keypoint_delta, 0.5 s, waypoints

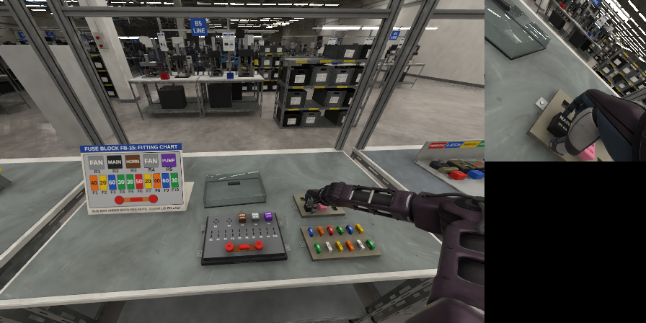R 286 561 453, 0 100 0, -6 0 100, 26, tips 13 12 104, 13 66 105, 6 36 62, -8 33 56, -18 33 50. Base. Head -14 35. Camera 601, 0 58 81, 100 0 0

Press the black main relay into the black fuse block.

R500500500499500512500500488t500508500i500492500m500500500r500501500l500500500 B500500500 E499500
